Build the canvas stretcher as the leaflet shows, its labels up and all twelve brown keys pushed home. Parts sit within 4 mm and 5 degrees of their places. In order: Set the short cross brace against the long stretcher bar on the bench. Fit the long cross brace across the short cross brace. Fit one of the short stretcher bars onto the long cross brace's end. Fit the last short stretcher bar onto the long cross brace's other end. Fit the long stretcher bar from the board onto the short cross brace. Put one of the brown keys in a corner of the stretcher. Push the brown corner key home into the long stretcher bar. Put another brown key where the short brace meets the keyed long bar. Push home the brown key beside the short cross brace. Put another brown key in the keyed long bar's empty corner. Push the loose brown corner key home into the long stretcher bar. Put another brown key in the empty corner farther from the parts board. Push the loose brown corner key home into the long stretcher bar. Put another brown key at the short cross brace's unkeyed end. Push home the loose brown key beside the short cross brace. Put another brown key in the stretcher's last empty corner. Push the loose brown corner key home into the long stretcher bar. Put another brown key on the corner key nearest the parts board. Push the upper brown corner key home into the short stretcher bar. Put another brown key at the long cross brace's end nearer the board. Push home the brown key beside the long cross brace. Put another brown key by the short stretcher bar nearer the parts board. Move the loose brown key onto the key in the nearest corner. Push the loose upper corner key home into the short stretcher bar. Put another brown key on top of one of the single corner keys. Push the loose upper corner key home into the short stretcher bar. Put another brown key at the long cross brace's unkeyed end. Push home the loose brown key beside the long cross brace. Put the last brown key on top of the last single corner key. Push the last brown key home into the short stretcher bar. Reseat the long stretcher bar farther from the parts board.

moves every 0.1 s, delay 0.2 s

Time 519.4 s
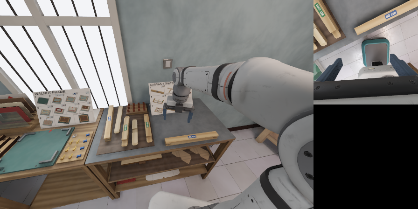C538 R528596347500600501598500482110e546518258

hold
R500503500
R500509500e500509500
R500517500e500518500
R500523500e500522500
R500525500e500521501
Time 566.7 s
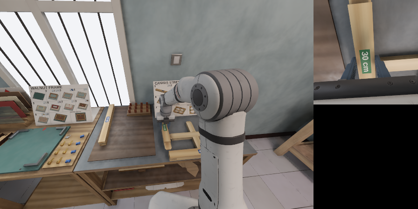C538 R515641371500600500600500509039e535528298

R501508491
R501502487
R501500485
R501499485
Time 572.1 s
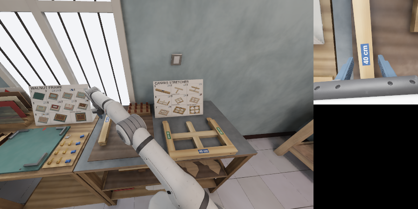C538 R407638392496598519598500518055e479580319

R500515500
R500509500
hold
hold
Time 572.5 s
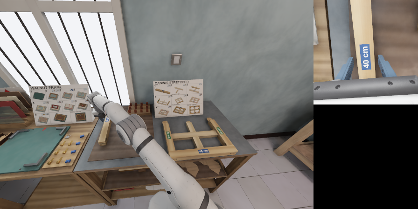C538 R407643392496598519598500518055e479580319

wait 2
R500500499500500500460
R500500499500500500460
R500500500500500500460
R500500500500500500460
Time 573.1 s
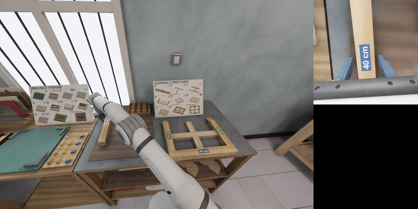C538 R407644391496598519598500518047e479580319

R500500500500500500460
hold
R500493500
R500480500
R502468500
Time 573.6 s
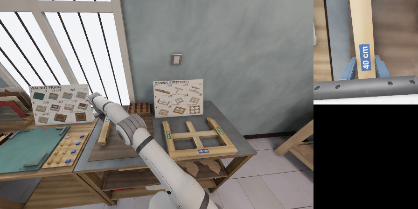C538 R407643392496598519598500518039e479580319

R507464499501498500500
R518471498501495500500
R532482497500492501500
R545491495499489501500
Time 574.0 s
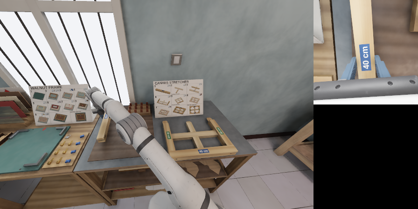C538 R409631391496598520598500520039e482572317

R552496494500487500500
R555498493500486499500
R556499493500485499500
R556499493499486500500
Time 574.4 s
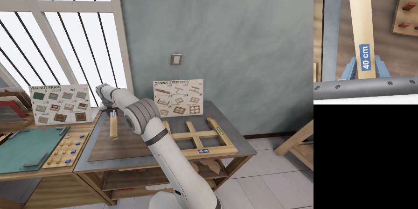C538 R429628390492598519593501538039e498551311

R555498493499486500500
R555498494500486499500
R555499495500486499500
R555499498500485500500
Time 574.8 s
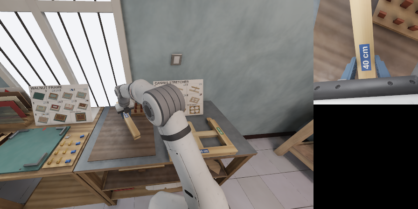C538 R453628387488598516582501558039e513538306

R555498501500485500500
R555499504500486499500
R555499507500486499500
R554499511500485500500
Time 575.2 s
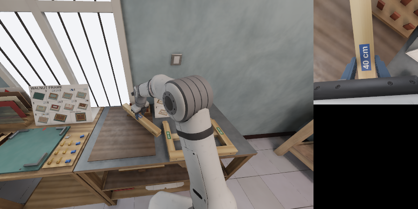C538 R477628387485598513567500574039e525533304

R554499513500485500500
R553499513500486500500
R553499513500486500500
R554499514500486500500
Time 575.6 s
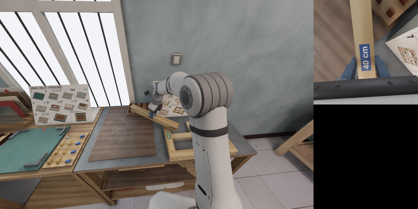C538 R501628392483598509548500588039e535532306

R554499514500486499500
R553499514500485499500
R553499513500485500500
R554499514501486500500
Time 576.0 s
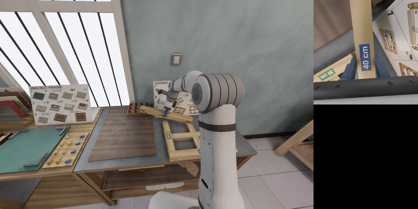C538 R524628399481598505528500596039e544535312

R554499514501486500500
R552499513500486500500
R550500513500487500500
R542504511500489500500
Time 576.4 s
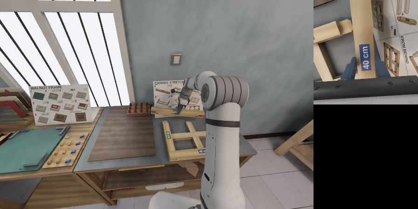C538 R551628406480598500503500600039e554540318

R529513507500492500500
R516521503501496500500
R506523501
R501518499500500499500
